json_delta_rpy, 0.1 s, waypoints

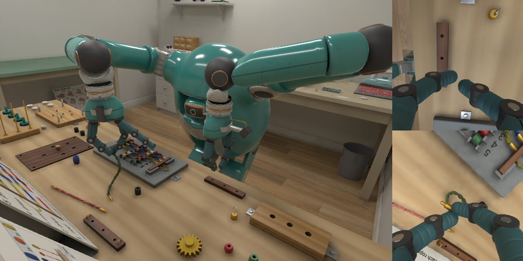R 535 22 114, -5 5 -100, -70 71 7, 43, tips 0 -8 142, 12 1 144, -12 103 128. L 381 243 94, -7 0 -100, 100 0 -7, 48, tips 0 9 145, 12 -9 146, -12 -103 128. Base. Camera 851 517 434, -73 -54 -42, -60 80 4

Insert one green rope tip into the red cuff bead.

{"right": {"position": {"x": -32.1, "y": 0.6, "z": -24.0}, "rotation": {"roll": -0.6, "pitch": 0.0, "yaw": 3.6}, "grip": 0.22, "thumb": {"thumb_x": 0.0, "thumb_y": 15.3, "thumb_z": -8.7}, "index": {"index_x": 0.0, "index_y": -12.4, "index_z": -8.9}, "middle": {"middle_x": 0.0, "middle_y": 0.0, "middle_z": 0.2}}, "left": {"position": {"x": 0.1, "y": -0.3, "z": -0.3}, "thumb": {"thumb_x": 0.0, "thumb_y": -0.1, "thumb_z": 0.0}, "index": {"index_x": 0.0, "index_y": 0.1, "index_z": 0.0}, "middle": {"middle_x": 0.0, "middle_y": -0.1, "middle_z": -0.1}}, "base": {"forward": -0.3, "left": -0.3, "turn_left": 0.0}}
